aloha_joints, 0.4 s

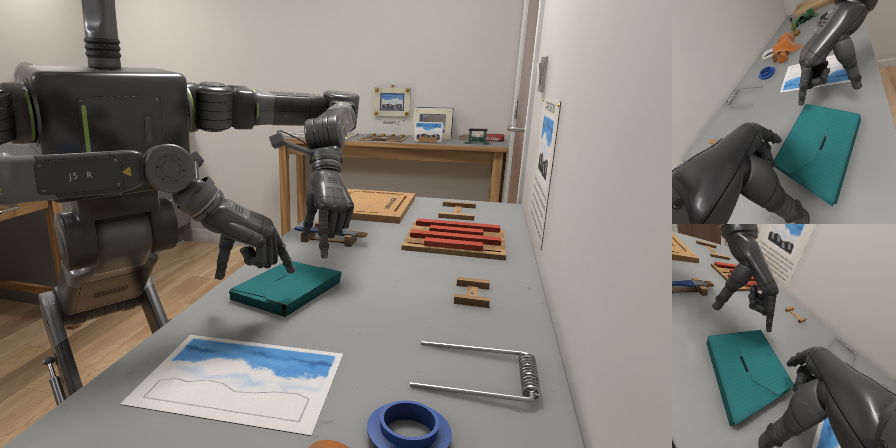R joints 84 23 -87 101 72 -49 28, 448 81 872, -13 15 -98, 57 82 5, 71, tips 15 -12 123, 15 106 124, 6 44 75, -10 40 66, -21 39 59. L joints 85 77 -89 127 73 -52 39, 402 242 878, -13 -16 -98, -94 33 7, 71, tips 15 12 123, 15 -105 124, 6 -44 75, -10 -40 66, -21 -39 60. Torso joints 241. Base. Camera 1109 -300 1177, -73 62 -29, 64 77 0
[1.491, 1.352, -1.545, 2.222, 1.272, -0.906, 0.676, 0.74, 0.015, 0.012, 0.123, 0.015, -0.105, 0.124, 0.006, -0.044, 0.075, -0.010, -0.040, 0.066, -0.021, -0.039, 0.060, 1.466, 0.409, -1.526, 1.763, 1.254, -0.860, 0.496, 0.74, 0.015, -0.012, 0.123, 0.015, 0.106, 0.124, 0.006, 0.044, 0.075, -0.010, 0.040, 0.066, -0.021, 0.039, 0.059, 0.241, 0.000, 0.000, 0.000]

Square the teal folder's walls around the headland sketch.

[1.345, 1.352, -1.588, 2.179, 1.026, -0.648, 0.826, 0.74, 0.015, 0.012, 0.123, 0.015, -0.105, 0.123, 0.006, -0.044, 0.075, -0.010, -0.040, 0.066, -0.021, -0.039, 0.060, 1.389, 0.329, -1.533, 1.621, 1.237, -0.799, 0.498, 0.74, 0.015, -0.012, 0.123, 0.015, 0.106, 0.124, 0.006, 0.044, 0.075, -0.010, 0.039, 0.066, -0.021, 0.039, 0.059, 0.241, 0.000, 0.000, 0.000]
